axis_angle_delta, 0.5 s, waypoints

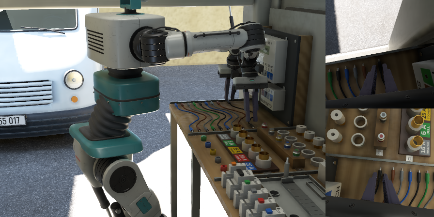R 503 -174 34, -10 -26 -96, -93 38 0, 18. L 622 130 34, 10 26 -96, 93 -37 0, 18. Base. Camera -511 -1349 540, 44 85 -29, 88 -47 -1

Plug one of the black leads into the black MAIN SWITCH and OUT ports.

right position: 0.0 0.1 -1.9; rotation: 0.63 0.49 0.60 0.7
left position: 0.1 -0.1 -1.9; rotation: -0.60 0.02 0.80 0.7
base: 0.0 0.0 0.0
